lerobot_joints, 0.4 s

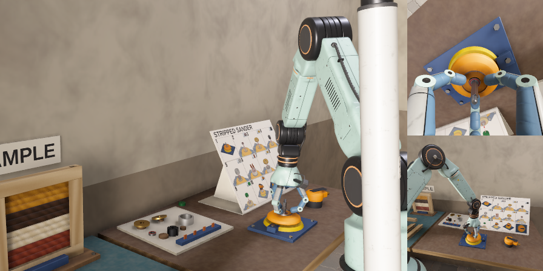R joints 43 30 111 9 34 -80, 321 -319 900, 0 0 -100, 87 49 0, 36, tips 0 -26 133, 22 13 132, -22 13 132. Torso joints 288. Base. Camera -204 850 1365, 57 -80 -18, -81 -59 3
{"j1.pos": 43.4, "j2.pos": 30.2, "j3.pos": 111.2, "j4.pos": 8.8, "j5.pos": 34.1, "j6.pos": -80.1, "grip.pos": 25, "thumb_x.pos": 0.0, "thumb_y.pos": -26.1, "thumb_z.pos": 132.8, "index_x.pos": 22.3, "index_y.pos": 12.8, "index_z.pos": 132.5, "middle_x.pos": -22.1, "middle_y.pos": 12.8, "middle_z.pos": 132.0, "t1.pos": 288.3, "forward.pos": 0.0, "left.pos": 0.0, "turn_left.pos": 0.0}

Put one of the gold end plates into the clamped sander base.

{"j1.pos": 43.3, "j2.pos": 26.5, "j3.pos": 110.7, "j4.pos": 7.9, "j5.pos": 38.3, "j6.pos": -79.2, "grip.pos": 38, "thumb_x.pos": 0.0, "thumb_y.pos": -34.4, "thumb_z.pos": 135.3, "index_x.pos": 30.3, "index_y.pos": 17.8, "index_z.pos": 135.5, "middle_x.pos": -30.1, "middle_y.pos": 17.8, "middle_z.pos": 135.5, "t1.pos": 288.3, "forward.pos": 0.2, "left.pos": 0.1, "turn_left.pos": 0.0}
